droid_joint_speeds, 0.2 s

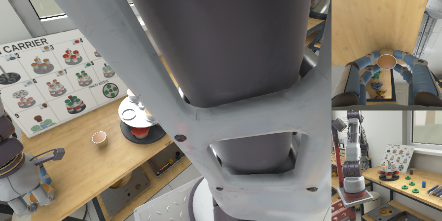R joints -59 20 122 14 31 -147, 520 427 36, -4 17 -98, -97 -24 0, 31, tips 18 -23 147, 18 23 147, -18 24 147, -18 -23 147. Torso joints 352. Base. Camera 304 159 462, 62 -26 -74, -39 -92 0

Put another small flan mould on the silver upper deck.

[0.01, 0.01, 0.00, 0.00, 0.00, -0.01, 0.90, 0.000, 0.015, 0.002, 0.000, 0.016, 0.001, 0.000, -0.006, 0.000, 0.000, 0.007, 0.000, 0.000, 0.000, 0.000, 0.00]
